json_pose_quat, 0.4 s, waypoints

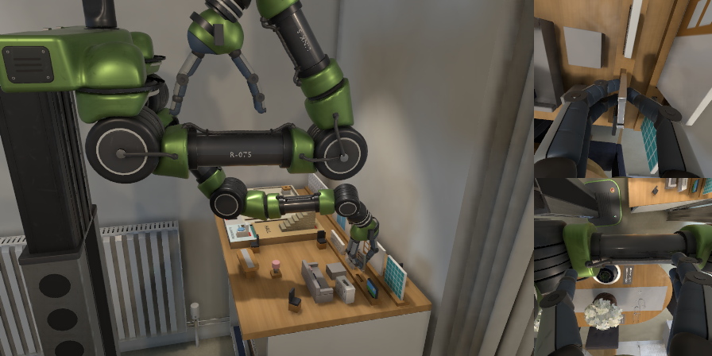R 243 -240 1493, 0 0 -100, 100 0 0, 126, tips 0 -75 146, 12 74 147, -12 74 147. L 705 46 920, 1 0 -100, 100 7 1, 2, tips 0 9 144, 12 -10 146, -12 -9 146. Base. Camera 168 -936 1636, 21 90 -37, 97 -22 1
{"right": {"position": [0.243, -0.240, 1.493], "rotation": [0.001, -0.707, -0.707, 0.001], "gripper": 0.126, "thumb": [0.000, -0.075, 0.146], "index": [0.012, 0.074, 0.147], "middle": [-0.012, 0.074, 0.147]}, "left": {"position": [0.705, 0.046, 0.920], "rotation": [0.002, 0.682, 0.731, 0.003], "gripper": 0.002, "thumb": [0.000, 0.009, 0.144], "index": [0.012, -0.010, 0.146], "middle": [-0.012, -0.009, 0.146]}, "base": [0.000, 0.000, 0.000]}

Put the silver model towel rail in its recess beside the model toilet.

{"left": {"position": [0.689, 0.082, 0.952], "rotation": [0.002, 0.399, 0.917, 0.002], "gripper": 0.000, "thumb": [0.000, -0.002, 0.139], "index": [0.012, 0.000, 0.142], "middle": [-0.012, 0.001, 0.142]}}
